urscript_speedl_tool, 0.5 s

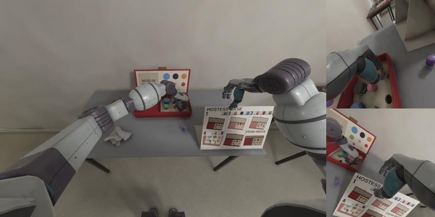R 346 399 414, 0 100 3, 6 -3 100, 59, tips 21 18 153, 30 98 155, 5 98 155. L 146 657 599, 1 100 0, -96 1 -27, 8, tips 22 -44 153, 30 -73 155, 6 -71 155. Base. Head 0 48. Camera 732, 0 74 67, 100 0 0

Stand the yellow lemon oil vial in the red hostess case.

speedl(in_tool([0.000, 0.000, 0.000, 0.00, 0.00, 0.00]), a=5) # right
rq_move(127) # right
set_thumb([0.000, 0.000, 0.000]) # right
set_index([0.000, 0.000, 0.000]) # right
set_middle([0.000, 0.000, 0.000]) # right
speedl(in_tool([0.001, -0.003, 0.011, 0.00, 0.00, 0.00]), a=5) # left
rq_move(255) # left
set_thumb([0.000, 0.000, 0.000]) # left
set_index([0.000, 0.000, 0.000]) # left
set_middle([0.000, 0.000, 0.000]) # left
set_base([0.000, 0.000, 0.000])
set_head([0.00, 0.00])
